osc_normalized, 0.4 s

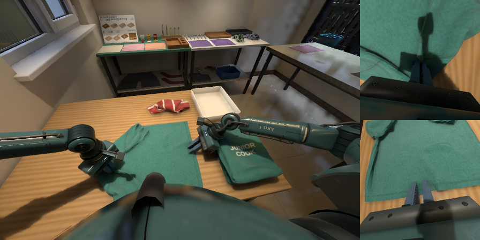R 398 -114 818, 0 68 -74, 100 0 0, 13. L 361 215 817, 0 0 -100, -83 55 0, 4. Base. Head -10 46. Camera 108 -14 1315, 68 -12 -72, -17 -99 0

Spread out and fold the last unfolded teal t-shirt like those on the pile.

[0.000, 0.000, 0.000, 0.000, 0.000, 0.000, 0.75, -0.018, 0.009, 0.002, 0.001, -0.003, 0.000, 1.00, 0.000, 0.000, 0.000, 0.000, 0.000]
